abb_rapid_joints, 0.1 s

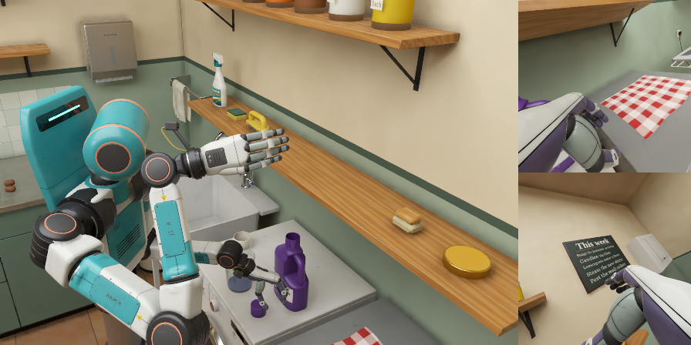R joints 68 16 -22 137 22 -88 100, 435 -14 842, 52 85 -8, 79 -44 43, 93, tips 15 -10 122, 21 103 119, 4 105 123, -13 105 119, -28 101 98. L joints -20 11 5 117 7 -46 36, 410 250 157, 31 -27 -91, -88 -45 -17, 45, tips 14 -18 122, 21 -78 123, 4 -78 123, -13 -79 119, -28 -80 107. Torso joints 678. Camera 665 -872 1202, -24 86 -44, 96 27 0
T_ROB_R: MoveAbsJ [68.0,15.9,-21.9,137.1,21.9,-88.2,100.1], vmax, fine, tool0;
T_ROB_R: g_MoveTo 93.1;
T_ROB_R: Set_thumb [14.8,-9.7,122.0];
T_ROB_R: Set_index [21.3,103.4,119.1];
T_ROB_R: Set_middle [3.9,105.1,122.9];
T_ROB_R: Set_ring [-12.6,105.4,119.5];
T_ROB_R: Set_little [-28.4,101.5,98.4];
T_ROB_L: MoveAbsJ [-19.9,10.8,5.0,116.6,7.1,-46.0,35.5], vmax, fine, tool0;
T_ROB_L: g_MoveTo 45.1;
T_ROB_L: Set_thumb [14.5,-17.6,122.2];
T_ROB_L: Set_index [20.6,-77.9,122.9];
T_ROB_L: Set_middle [4.3,-77.7,123.0];
T_ROB_L: Set_ring [-12.5,-78.6,119.2];
T_ROB_L: Set_little [-27.7,-80.4,106.7];
Set_torso [677.9];

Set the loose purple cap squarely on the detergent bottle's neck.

T_ROB_L: MoveAbsJ [-20.6,10.4,7.0,117.5,-0.8,-56.3,38.6], vmax, fine, tool0;
T_ROB_L: Set_thumb [14.5,-17.5,122.2];
T_ROB_L: Set_index [20.6,-77.3,122.9];
T_ROB_L: Set_ring [-12.5,-78.8,119.2];
T_ROB_L: Set_little [-27.1,-80.5,106.4];
